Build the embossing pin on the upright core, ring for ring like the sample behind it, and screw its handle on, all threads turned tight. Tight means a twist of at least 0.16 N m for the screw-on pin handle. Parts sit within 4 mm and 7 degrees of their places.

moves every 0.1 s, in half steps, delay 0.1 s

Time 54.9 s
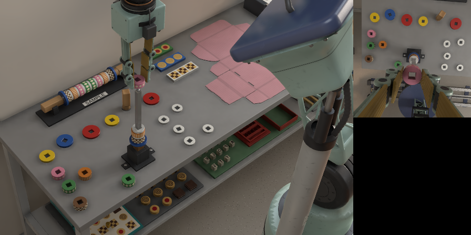C546 R486776560499600499579501561041e554612506

hold
hold
R500510500
R500520500
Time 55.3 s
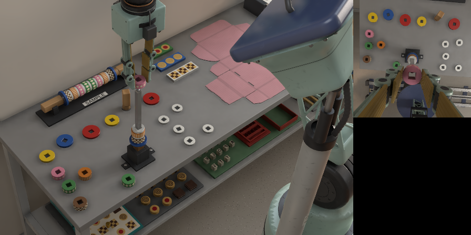C546 R486777560500600500579500561041e554612507

R498528501
R500528500
R500532500
R500540500
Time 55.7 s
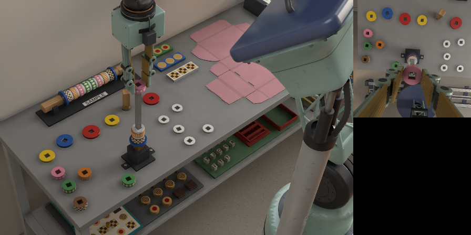C546 R486782560500600499579500561041e551614509

R498558501
R500576500
R500586500
R500584500
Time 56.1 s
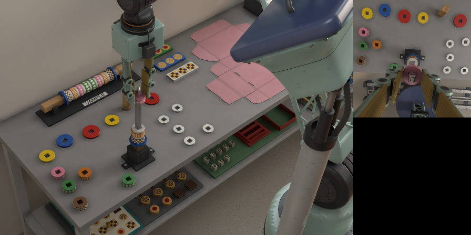C546 R486795560500600499579500561041e543618515

R500580500
R500574500
R502558499
R502542499
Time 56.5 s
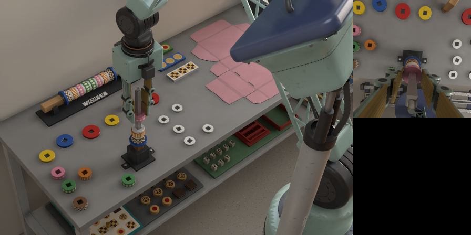C546 R486813560500600499579500561041e532627524

R500528500
R500522500
R500514500
R500508500502500499513
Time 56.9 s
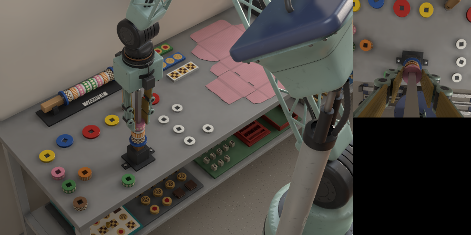C546 R486821560500600499579500561041e528631527

hold
R499502498
hold
hold
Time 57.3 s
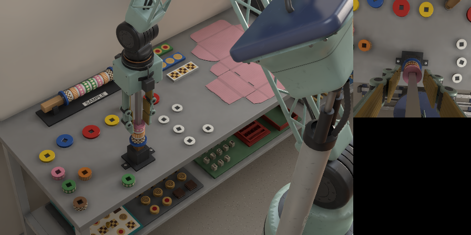C546 R486822560500600500579500561054e527632527

hold
hold
hold
R493498508
R485494522
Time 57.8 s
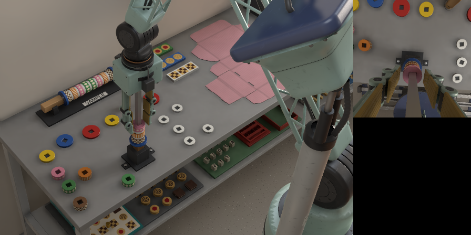C546 R485822560500600500579500561054e527632527

R478496545
R478500566
R493518583
R515534589501500502496
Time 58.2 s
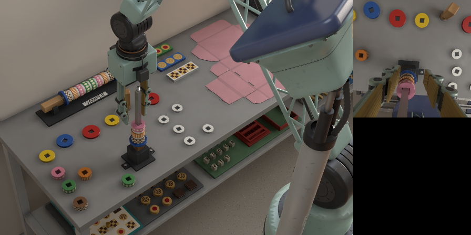C546 R481822572501600500579500561054e526634532

R532548583
R545554573
R552560565
R556566560
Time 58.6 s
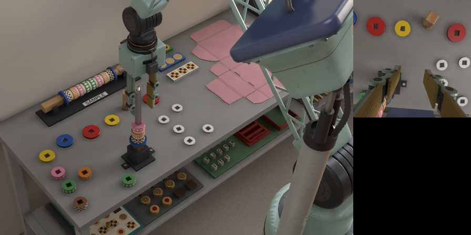C546 R489832589500600498579501561054e527643547

R557564555
R556560548
R548552539
R538542529
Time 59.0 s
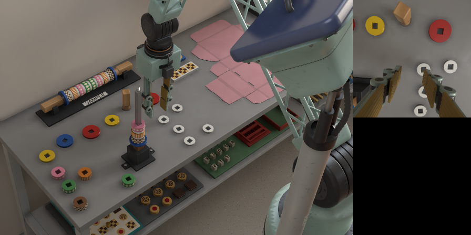C546 R501846601500600499579501561050e530652562

R526530517
R518518511
hold
hold
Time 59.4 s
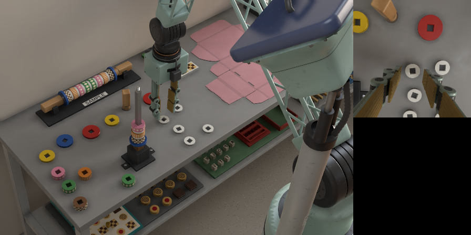C546 R506852604500600499579501561050e531657569

hold
R500510500
R502518499
R502524499
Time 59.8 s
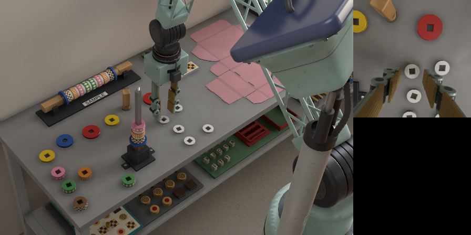C546 R506853604500600500579500561050e531658569

R502524499
R500524500
R500518500
R500510500
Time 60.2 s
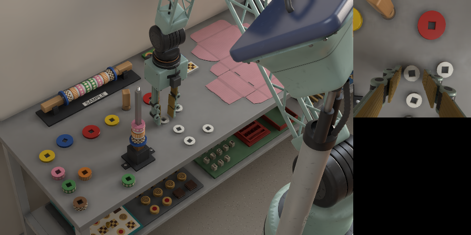C546 R506858604500600500579500561050e529662572

R500506500500500500481
R500504500
hold
R500502500
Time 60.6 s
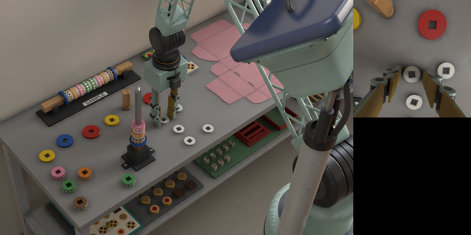C546 R506859604500600500579500561045e528663573

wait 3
R499502498500500500493
R499502498500500500504
hold
hold
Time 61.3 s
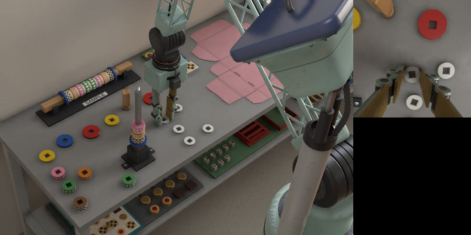C546 R506859604500600500579500561037e528663572

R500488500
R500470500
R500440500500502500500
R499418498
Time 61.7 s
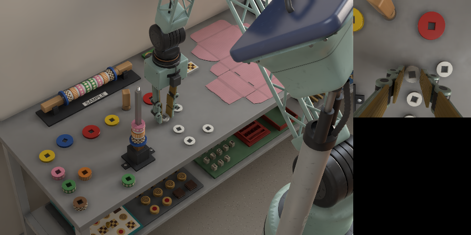C546 R506855604500600500579500561037e529661571

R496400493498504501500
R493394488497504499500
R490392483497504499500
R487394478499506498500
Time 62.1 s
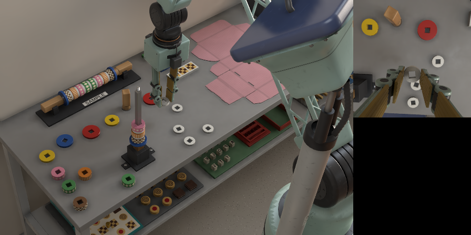C546 R505833602499600501581500559037e537646559

R484394472499506498500
R481396467497506499500
R481400463497506499500
R478402458497506499500
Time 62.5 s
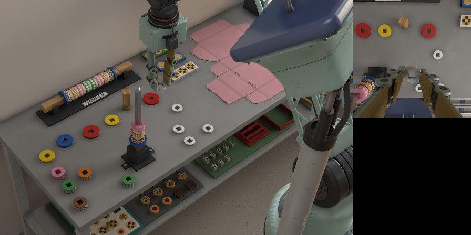C546 R501810595499600501584500555037e544631543

R475404452497506499500
R472406449496506498500
R470412441495504499500
R468418433496504500500
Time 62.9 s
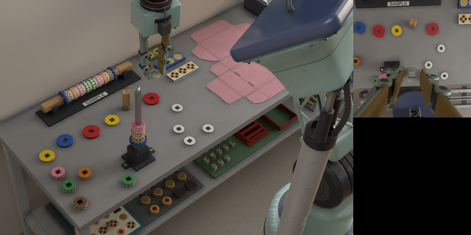C546 R496788585500600501586499551037e550619526

R467432427497506499500
R467446420
R470476425496502500500
R474500436
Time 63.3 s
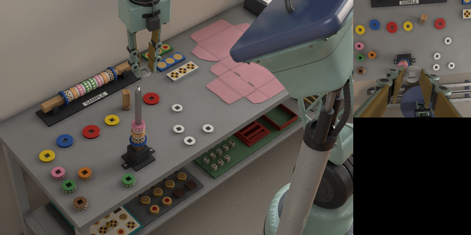C546 R489775568501600502588499548037e555612510

R482514457497502502500
R490514476
R498510489
hold
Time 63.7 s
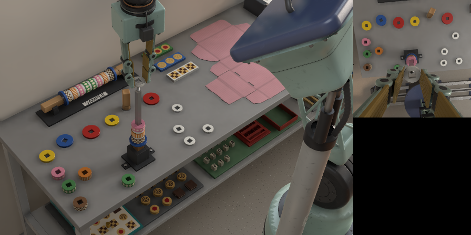C546 R486777560500600501588499547037e554612506

hold
hold
R497510499
R497520499500502500500
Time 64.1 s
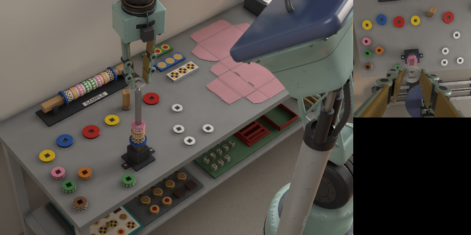C546 R486777560500600500588500547037e554612506

R498526501
R500526500
R500530500
R500536500
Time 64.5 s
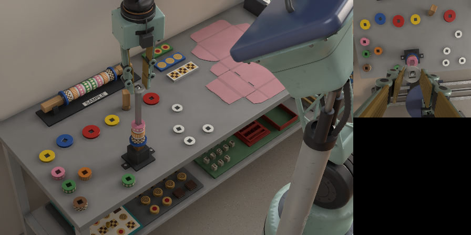C546 R486783560500600500589500546037e551613509

R500550500
R500566500
R500578500
R500580500
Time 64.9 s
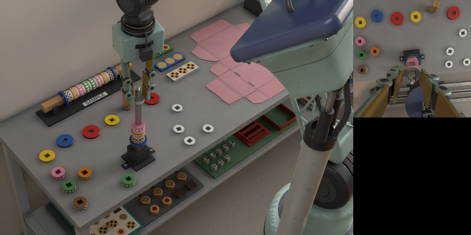C546 R486796560500600500589500546037e544617514

R500574500
R500566500
R500552500
R500538500
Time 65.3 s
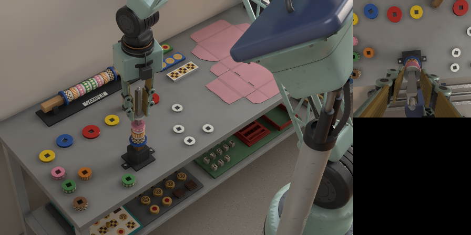C546 R486812560500600500589500546037e534625522

R501524497
R500518500
R500512500
R500508500500500500513
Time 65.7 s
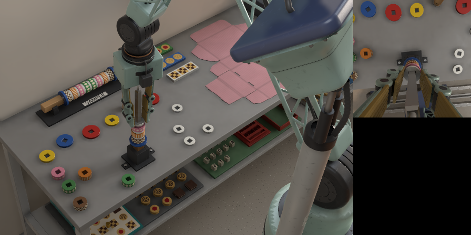C546 R486817560500600500589500546037e530628525

R500504500
R500502500
R500502500
hold
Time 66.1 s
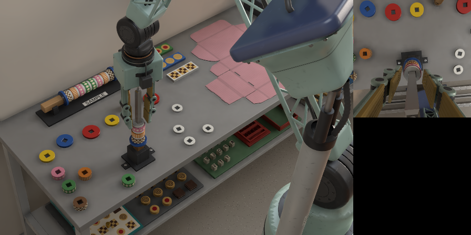C546 R486818560500600500589500546050e529629525

hold
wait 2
R506498490500502500504
R509496476500506500500
R516496451500512500500
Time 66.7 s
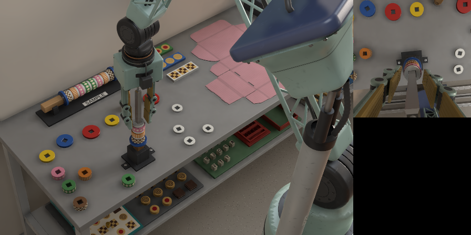C546 R486818559500600500589500546050e529629525

R518504432500518500500
R511522420498526501500
R499544422497532499500
R484570440497536499500
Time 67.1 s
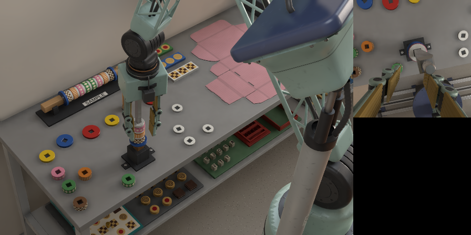C546 R489819546499600501594501533054e528627518

R474584460497536499500
R471590478497534499500
R469586490498528501500
R475572496498522501500
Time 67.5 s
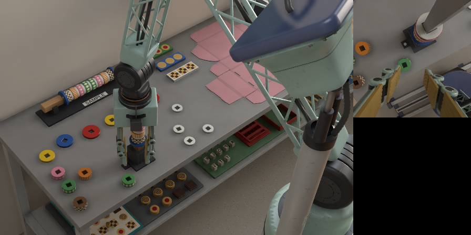C546 R484837536501600501600499507054e511638519

R477558500499516503500
R487538501499510503500
R492522502
R497508502
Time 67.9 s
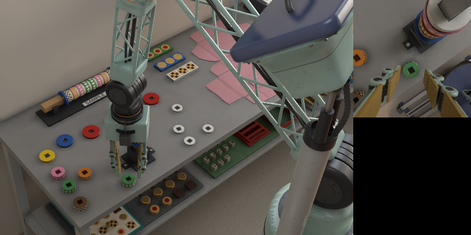C546 R479850535501600500600499493054e500649524

R497502499
hold
R500500500
hold
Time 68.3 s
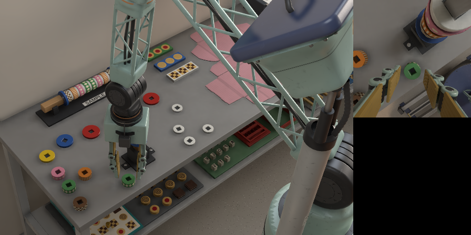C546 R479851535500600500600500493054e499651524

R500500500500502500500
R500504500
R500512500
R501520502
R501526502
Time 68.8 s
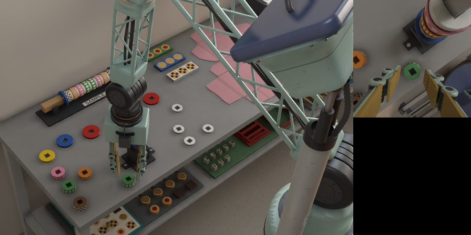C546 R479852535500600500600500492054e499652525

R500526500
R499520498
R500514500
R500508500
